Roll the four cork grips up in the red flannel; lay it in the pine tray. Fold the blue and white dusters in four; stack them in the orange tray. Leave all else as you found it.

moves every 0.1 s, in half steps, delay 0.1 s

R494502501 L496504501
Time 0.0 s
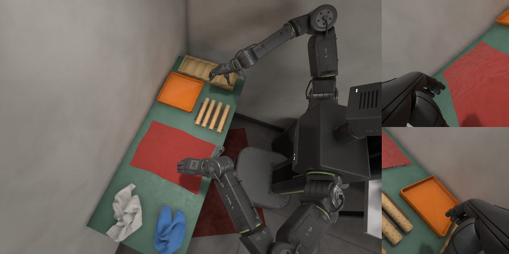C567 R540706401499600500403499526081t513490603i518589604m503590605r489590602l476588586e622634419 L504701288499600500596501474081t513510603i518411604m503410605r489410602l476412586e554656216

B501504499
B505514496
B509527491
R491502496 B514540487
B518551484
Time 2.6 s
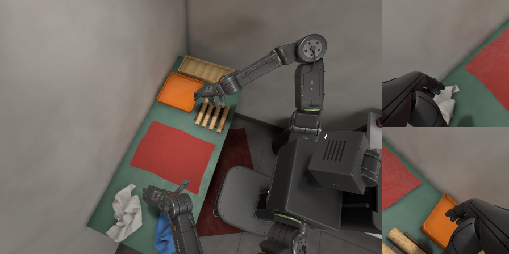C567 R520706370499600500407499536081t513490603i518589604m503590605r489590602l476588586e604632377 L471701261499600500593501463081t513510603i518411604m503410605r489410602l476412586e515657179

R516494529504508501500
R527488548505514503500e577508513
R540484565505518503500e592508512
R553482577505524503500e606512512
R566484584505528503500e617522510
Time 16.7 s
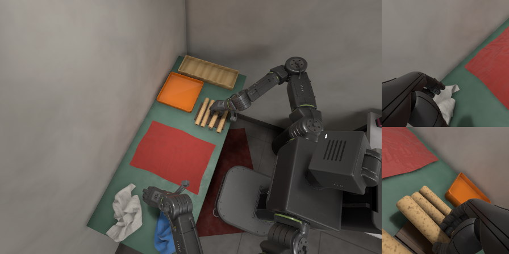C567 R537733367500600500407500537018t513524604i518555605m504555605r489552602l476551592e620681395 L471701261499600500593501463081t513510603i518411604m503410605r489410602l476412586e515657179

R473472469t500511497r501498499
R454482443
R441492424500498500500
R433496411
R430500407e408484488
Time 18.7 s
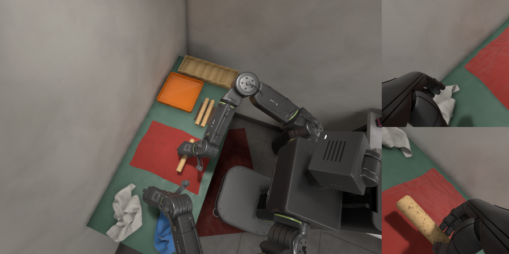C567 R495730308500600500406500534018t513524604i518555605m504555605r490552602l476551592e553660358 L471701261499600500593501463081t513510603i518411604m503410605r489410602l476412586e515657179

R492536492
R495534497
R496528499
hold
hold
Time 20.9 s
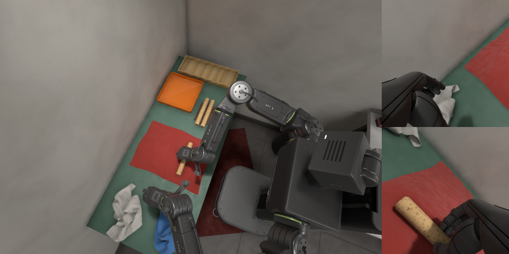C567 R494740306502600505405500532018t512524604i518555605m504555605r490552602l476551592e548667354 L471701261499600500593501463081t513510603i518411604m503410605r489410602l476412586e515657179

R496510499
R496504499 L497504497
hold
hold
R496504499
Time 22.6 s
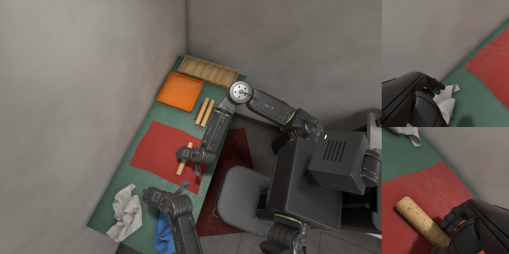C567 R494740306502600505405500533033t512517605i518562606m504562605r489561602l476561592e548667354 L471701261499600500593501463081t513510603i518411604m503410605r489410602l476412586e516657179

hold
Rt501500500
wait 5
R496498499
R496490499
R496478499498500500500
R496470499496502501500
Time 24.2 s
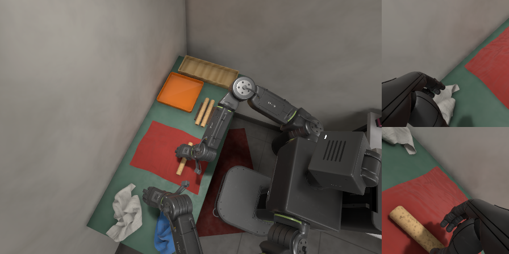C567 R494732307501600502406500534035t513515605i518563606m504563605r489563602l476565592e550663356 L471701261499600500593501463081t513510603i518411604m503410605r489410602l476412586e516657179

R538478538498502500500e555450553
R550484549500502500500e565444555
R559488560500504500500e578446567
R569494571
R575500580500502498500
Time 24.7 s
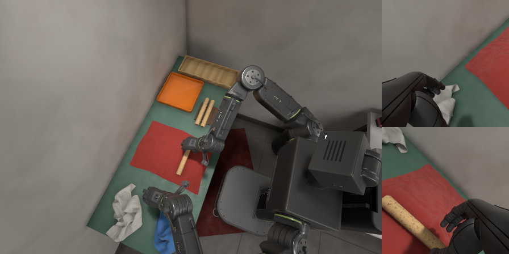C567 R503727315499600500406499535035t513515605i518563606m504563605r489563602l476565592e558656364 L471701261499600500593501463081t513510603i518411604m503410605r489410602l476412586e516657179

R580504586
R583506588
R585506589500502498500
R585506589
R585506589
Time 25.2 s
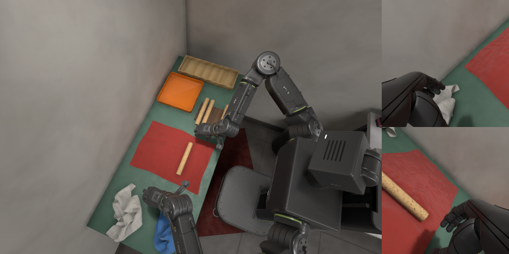C567 R519727332500600500407500536035t513515605i518563606m504563605r489563602l476565592e577656380 L471701261499600500593501463081t513510603i518411604m503410605r489410602l476412586e516657179

R583506588
R583506588
R571506579e684574539
R546506555e641564522
hold
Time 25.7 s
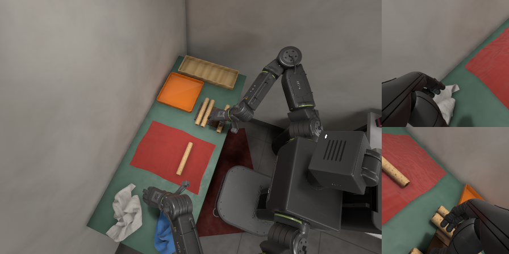C567 R537727351499600500407500536035t513515605i518563606m504563605r489563602l476565592e606664393 L471701261499600500593501463081t513510603i518411604m503410605r489410602l476412586e516657179

hold
hold
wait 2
L496502501
R496504499e538510503 L496496501e500478508
Re536504503 L496486501e500468508
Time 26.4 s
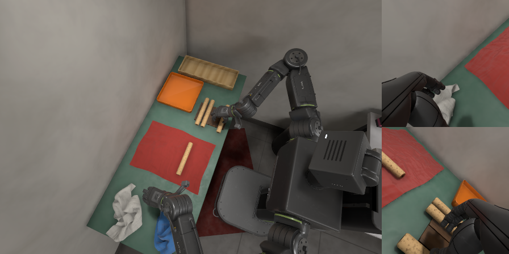C567 R540727354500600500407500536035t513515605i518563606m504563605r489563602l476565592e612667394 L471701261499600500593501463081t513510603i518411604m503410605r489410602l476412586e516657179

Re534496504 L496476499e501458506
Re532490504 L496468499e501450506
Re528484503 L496462499e502442507
Re528478503 L496458499e502438509
Re526476504 L496454499e502436509
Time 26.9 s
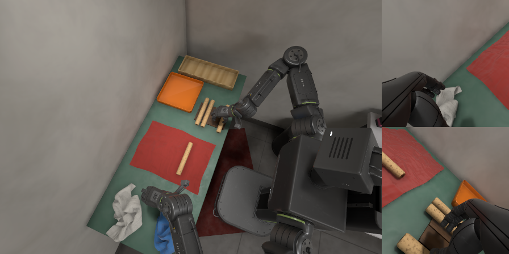C567 R540727354500600500407500536035t513515605i518563606m504563605r489563602l476565592e611664394 L471696261499600500593501463081t513510603i518411604m503410605r489410602l476412586e515652179

Re526476504 L496454499e500436508
Re528480505 L496458501e500440508
Re530484503 L496466501e500446508
Re534490504 L496474501e500456508
R496502499 L496484499e500468508
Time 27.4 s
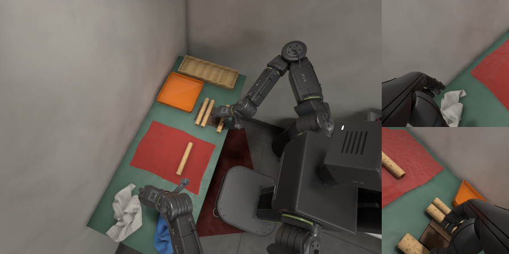C567 R540727354500600500407500536035t513515605i518563606m504563605r489563602l476565592e607657394 L471686261499600500593501463081t513510603i518411604m503410605r489410602l476412586e515642179

Le500478508
hold
hold
R504508507
R515512516e582532504
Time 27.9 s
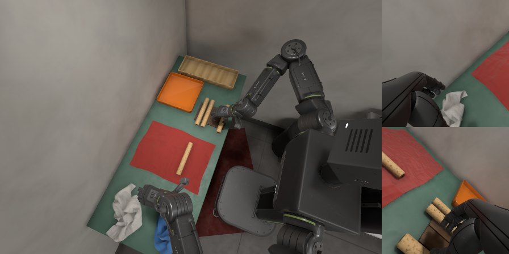C567 R540727354500600500407500536035t513515605i518563606m504563605r489563602l476565592e607656394 L471684261499600500593501463081t513510603i518411604m503410605r489410602l476412586e515640179

R526520529e608548504
R534526539500502500500e627548496
R535530542e622542491
R529532534e604532489
R516534520e577526488
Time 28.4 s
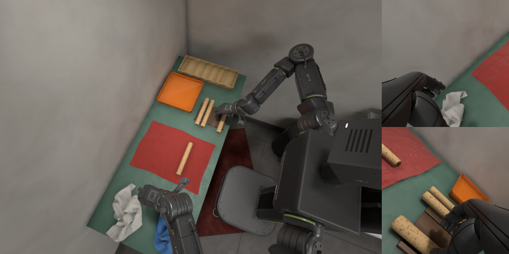C567 R546731361500600500407500537035t513515605i518563606m504563605r489563602l476565592e618662395 L471684261499600500593501463081t513510603i518411604m503410605r489410602l476412586e515640179

R506536510
R500532502
R498526500
R496516499
hold
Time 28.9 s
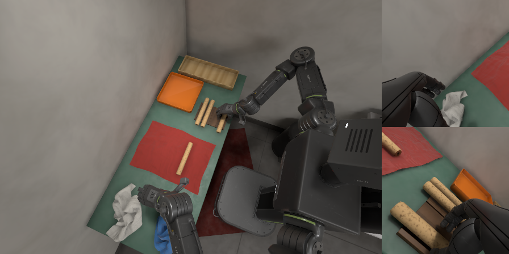C567 R548737363500600500407500537035t513515605i518563606m504563605r489563602l476565592e622666395 L471684261499600500593501463081t513510603i518411604m503410605r489410602l476412586e516640179

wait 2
R497504497
R497506497
R496510499
R496514499
R496516499500500498500
R497516497
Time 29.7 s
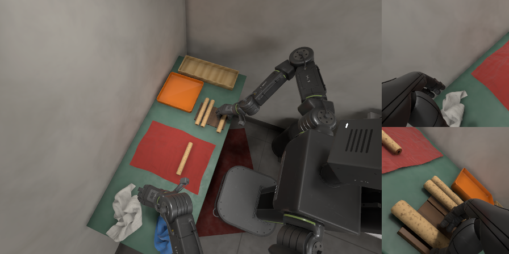C567 R547738363500600500407500537035t513515605i518563606m504563605r489563602l476565592e622666395 L471684261499600500593501463081t513510603i518411604m503410605r489410602l476412586e516640179

R497514497
R496512499
R496510499
hold
hold
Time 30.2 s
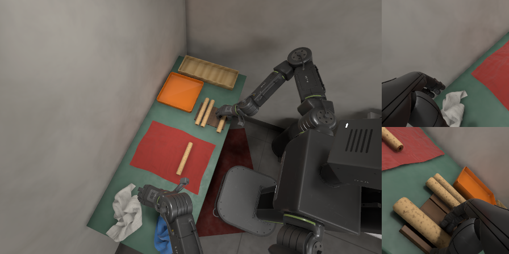C567 R547740363501600500407500537035t513515605i518563606m504563605r489563602l476565592e620667395 L471684261499600500593501463081t513510603i518411604m503410605r489410602l476412586e516640179

hold
Rt500504500i500497500m500497500r500498500l501497500
Rt500506500i500494500m500495500r500496500l501495500
Rr500496500l500495500
Rt500505500i500494500m500495500r500496500l500495500
Rt500505500i500494500m500495500r500496500l500495500
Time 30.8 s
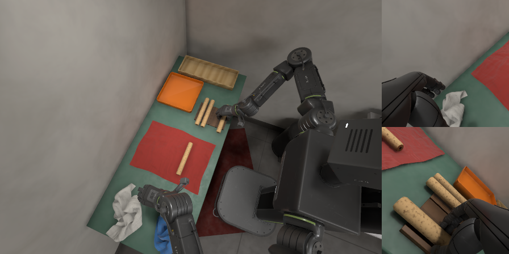C567 R547741363501600500407500537026t513520605i518558606m504559605r489560602l477561592e620667395 L471684261499600500593501463081t513510603i518411604m503410605r489410602l476412586e516640179

Rt499500500i500498500m500495500r500496500l500495500
Rt500502499i500497499m499500500r500495500l500494500
Rt500508498i499496498m500500499r500494500
Rt501513497i499494498m500499499
Rt501515496i500493498m500497499r500499500
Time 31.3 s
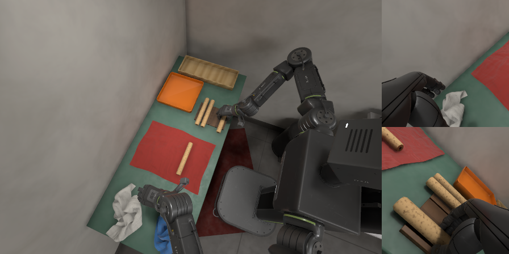C567 R547741363501600500407500537022t513521605i518555605m503556605r489554602l477553592e620667395 L471684261499600500593501463081t513510603i518411604m503410605r489410602l476412586e516640179

Rr500498499
Rt501513496
Rt500512497m500498499
hold
hold
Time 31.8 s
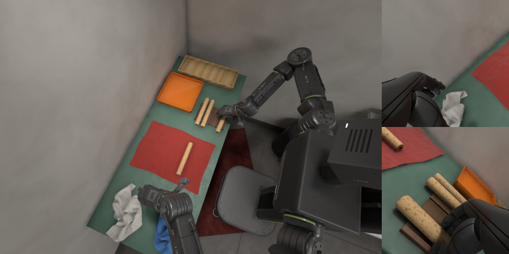C567 R547741363501600500407500537020t513522604i518555605m503555605r489554602l477552592e620667395 L471684261499600500593501463081t513510603i518411604m503410605r489410602l476412586e516640179

R496496499
R496490499
R494478499
R494472501
R494466501
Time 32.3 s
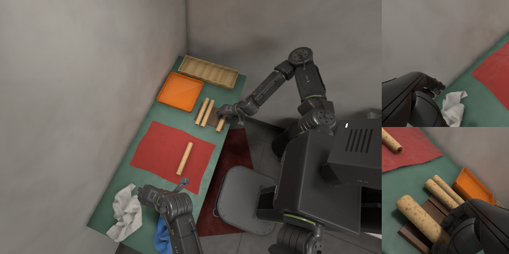C567 R547738363500600500407500537020t513522604i518555605m503555605r489554602l477552592e621666395 L471684261499600500593501463081t513510603i518411604m503410605r489410602l476412586e516640179

R492464498
R479468486498500500500
R462474472
R437482454
R418488439500498500500
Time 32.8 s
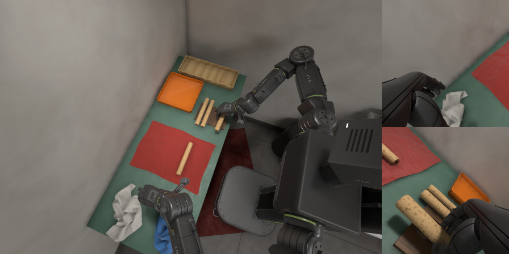C567 R544731361500600499407501537020t513522604i518555605m503555605r489554602l477552592e620665395 L471684261499600500593501463081t513510603i518411604m503410605r489410602l476412586e516640179

R407494428e394488495
R402494422e390486487
R400494420e392488479
R400494420e398494471
R402496420500498500500e406494464
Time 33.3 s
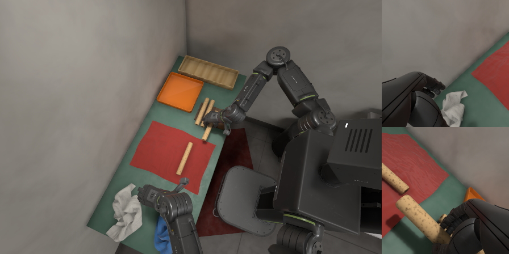C567 R526729346501600500407501536020t513522604i518555605m503555605r489554602l477552592e593663392 L471684261499600500593501463081t513510603i518411604m503410605r489410602l476412586e515640179

R402496422e413492460
R402494422500498502500e418494455
R402494422t499512497r501497499e424494450
R402494422500498502500e429496447
R402496422e433496444
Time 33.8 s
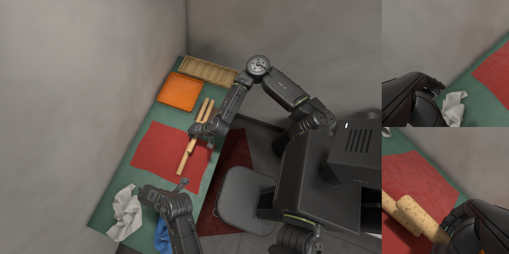C567 R506727330501600500407501536020t513522604i518555605m503555605r489554602l477552592e569663380 L471684261499600500593501463081t513510603i518411604m503410605r489410602l476412586e515640179

R407500426e442498444
R416508432
R426516441
R437524447
R450532459
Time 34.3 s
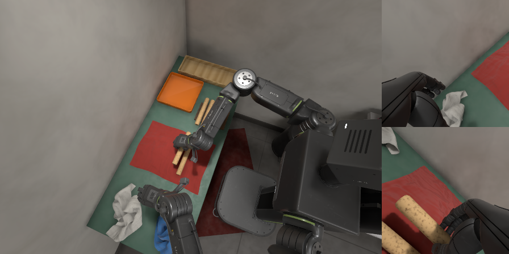C567 R489727315501600499406501535020t513522604i518555605m503555605r490554602l477552592e554664365 L471684261499600500593501463081t513510603i518411604m503410605r489410602l476412586e516640179

R463536468
R476538482
R486540490
R493536496
R496530499e510498517
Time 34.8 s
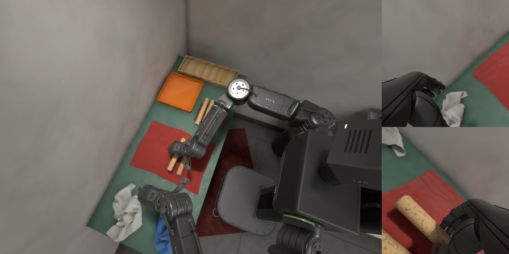C567 R484734310500600499406500535020t513522604i518555605m503555605r490554602l477552592e549670357 L471684261499600500593501463081t513510603i518411604m503410605r489410602l476412586e515640179

R496520501
hold
hold
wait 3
R496508499502498499500
R494512499502496499500
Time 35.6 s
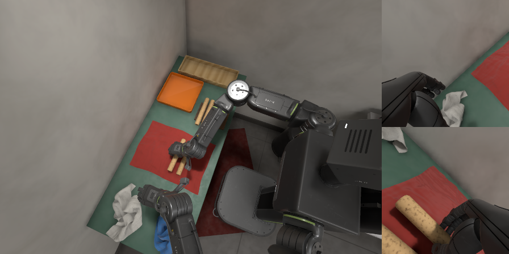C567 R484737310500600499406500535020t513522604i518555605m503555605r490554602l477552592e549671356 L471684261499600500593501463081t513510603i518411604m503410605r489410602l476412586e515640179

R494516499504496499500
R494516499504496499500
R496516499504496499500
R496514499
R496512499
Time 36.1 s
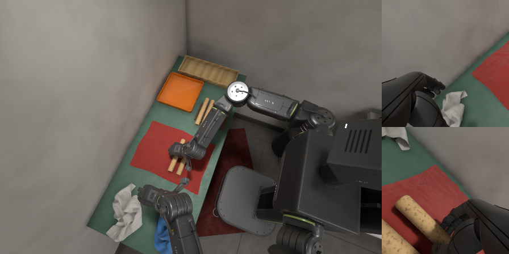C567 R484739311500600502405500533020t513522604i518555605m503555605r490554602l477552592e548672355 L471684261499600500593501463081t513510603i518411604m503410605r489410602l476412586e515640179

R494512499
hold
R496510499
R496510499
R496510499
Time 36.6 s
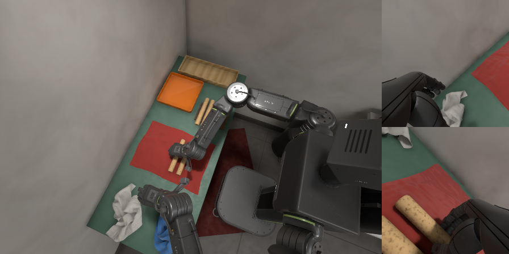C567 R484740310501600502405500532020t513522604i518555605m503555605r490554602l477552592e548673355 L471684261499600500593501463081t513510603i518411604m503410605r489410602l476412586e515640179

hold
R494508499
R496510499
R496510499
hold
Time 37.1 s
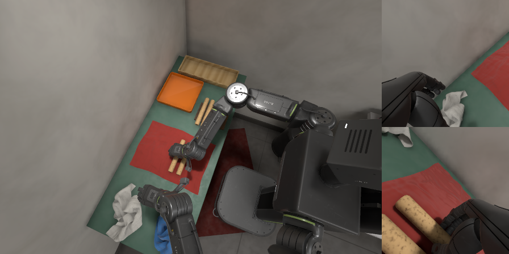C567 R484742310501600502405500532020t513522604i518555605m503555605r490554602l477552592e548673355 L471684261499600500593501463081t513510603i518411604m503410605r489410602l476412586e515640179

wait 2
R494506499
hold
Rt499508498i499496499r500498499
R496506499t500502500i500499500m500499500r500499500
Rt500499500i500501500m500501500r500501500l500501500
Rt500499500i500501500m500502500l500502500
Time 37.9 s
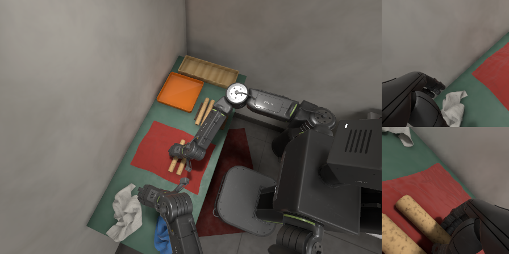C567 R483742310500600502405500532021t513522605i518556605m503555605r489554602l477552592e548674355 L471684261499600500593501463081t513510603i518411604m503410605r489410602l476412586e515640179

Rt500498500i500502500m500502500r500502500l500503500
Rt500498500i500502500m500503500r500503500l500503500
Rt500497500i500503500r500503500l500503500
Rt500498500m500502500r500504500l500507500
Rt500499500i500502500l500507500
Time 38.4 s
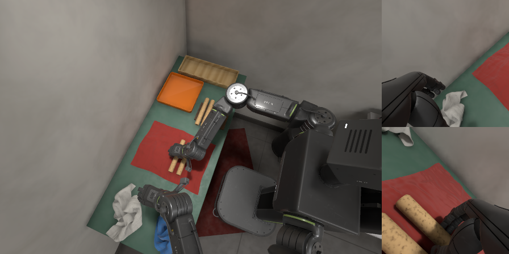C567 R484742310501600502405500532028t513519605i518559605m503559605r490558602l477556592e548674355 L471684261499600500593501463081t513510603i518411604m503410605r489410602l476412586e515640179

Rr500502500
Rr500501500
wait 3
R496502499m500501501
R496496499
R496488499498500500500
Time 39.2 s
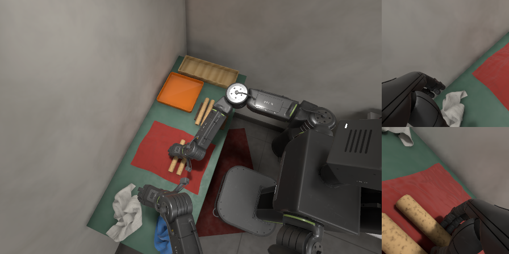C567 R484742310501600502405500532030t513517605i518561605m503561605r489561602l477562592e548674355 L471684261499600500593501463081t513510603i518411604m503410605r489410602l476412586e515640179

R496476499
R494466499498502500500
R494460499498502500500
R496460501498502500500
R502462509498502500500e523460541
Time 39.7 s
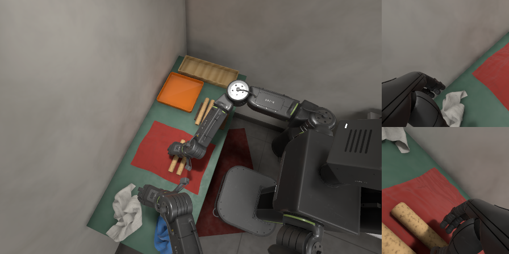C567 R484736310500600501406500533031t513517605i518561605m503561606r489561602l477562592e549671356 L471684261499600500593501463081t513510603i518411604m503410605r489410602l476412586e515640179

R509464521498502500500e526460546
R519472533498502500500
R528478546
R539482561500502500500
R550488574
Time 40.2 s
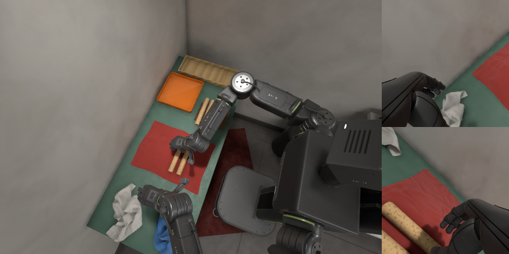C567 R487728316500600500406500534031t513517605i518561605m503561606r489561602l477562592e552666362 L471684261499600500593501463081t513510603i518411604m503410605r489410602l476412586e516640179

R562496590500502498500e593474597
R572502600500502498500e609476601
R578504608e622478598
R582506611500502498500e635486595
R581506613e646488585
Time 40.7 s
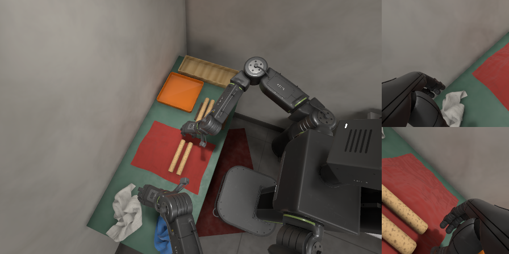C567 R501727336500600500406500535031t513517605i518561605m503561606r489561602l477562592e567663378 L471684261499600500593501463081t513510603i518411604m503410605r489410602l476412586e516640179

R581506613500502498500e656492578
R583506613500502498500e661490564
R580506610
R574514601
R564522590
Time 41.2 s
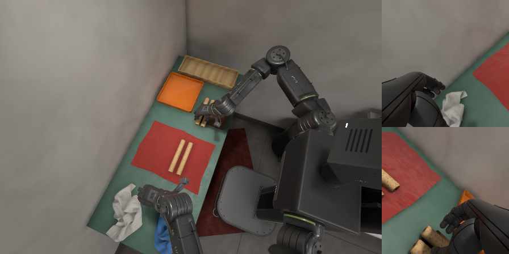C567 R519728359500600500407500536031t513518605i518561605m503561606r489561602l477562592e592661392 L471684261499600500593501463081t513510603i518411604m503410605r489410602l476412586e516640179

R547532567
R532538547
R515540524
R503538511
R499530504
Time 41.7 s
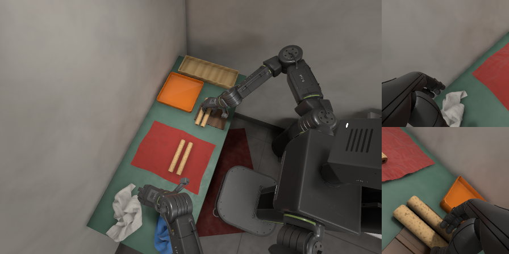C567 R527734371500600500407500536031t513518605i518561606m503561606r489561602l477562592e607664395 L471684261499600500593501463081t513510603i518411604m503410605r489410602l476412586e516640179

R498522500
R496514499
hold
hold
hold
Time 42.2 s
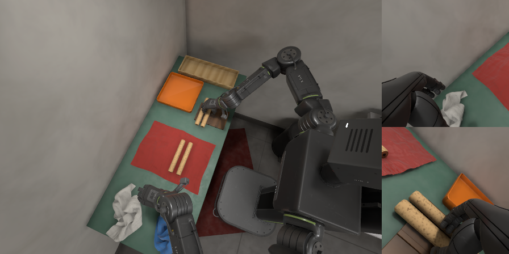C567 R527737371500600500407501536031t513518605i518561605m503561606r489561602l477562592e607665395 L471684261499600500593501463081t513510603i518411604m503410605r489410602l476412586e516640179

hold
R498504500
R498506500
R498508500500502500500
R498510500
R496510499
R496512499
R496512499
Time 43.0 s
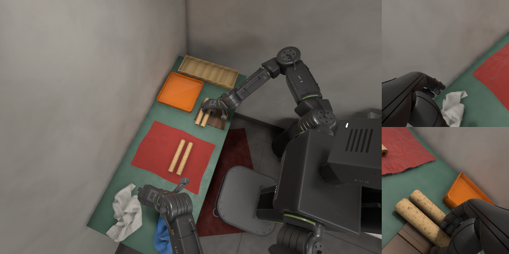C567 R528738371500600500407500537031t513518605i518561605m503561606r489561602l477562592e607666395 L471684261499600500593501463081t513510603i518411604m503410605r489410602l476412586e515640179

R498512500
R498514500m500501500
R496504499500500500500 L494504499
hold
Rm501501500
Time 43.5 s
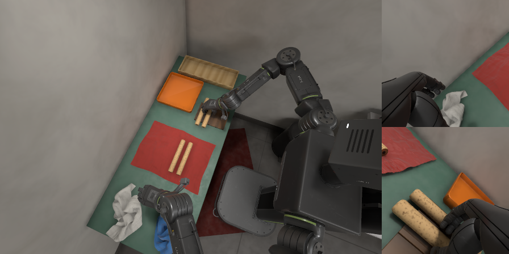C567 R527738371499600500407499537030t513518605i518561605m503560605r489561602l477562592e607666394 L471684260499600500593501463081t513510603i518411604m503410605r489410602l476412586e515640179

L496504499
hold
hold
hold
hold
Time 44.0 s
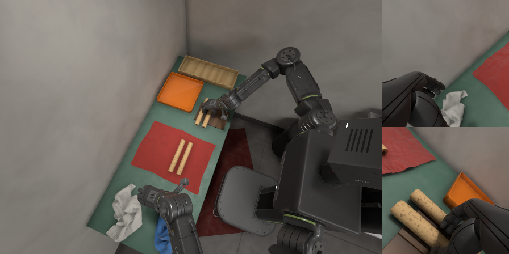C567 R527738371500600500407500537030t513517605i518561605m504560605r489561602l477562592e607666395 L471684260499600500593501463081t513510603i518411604m503410605r489410602l476412586e516640178

Rm499501501
R498504500
R500504498
R502504499
R505506497500500498500
R505506497
R505508497
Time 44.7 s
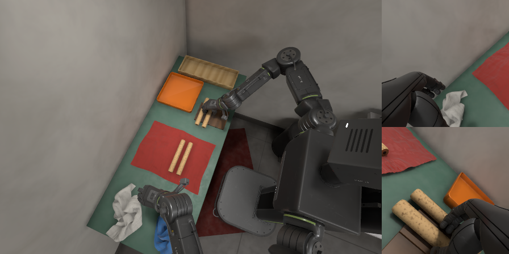C567 R528738371500600500407500537031t513517605i518561606m503561606r489561602l477562592e607666395 L471684260499600500593501463081t513510603i518411604m503410605r489410602l476412586e516640178

R503508497
R500510498m500499500
R498510500m500499499
R496512499
R496514501m501501500
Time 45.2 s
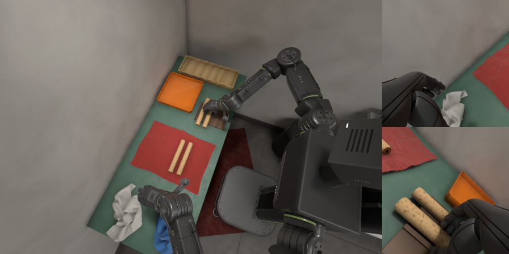C567 R529739370500600500407500537030t513517605i518561605m503560605r489561602l477562592e608667395 L471684260499600500593501463081t513510603i518411604m503410605r489410602l476412586e516640178

R496502499500500500500 L494504499
Rm501503501
Rm500503501
R496502499
hold
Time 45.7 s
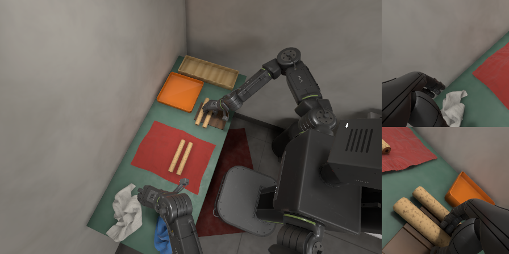C567 R529739370500600500407499537031t513517605i518561606m504561605r489561602l477562592e608667395 L470684260499600500593501463081t513510603i518411604m503410605r489410602l476412586e516640178

hold
Rm500499500
hold
R496504499499500498500t500504500i500497500m500496500r500497500l500497500
Rt500505499m500499499
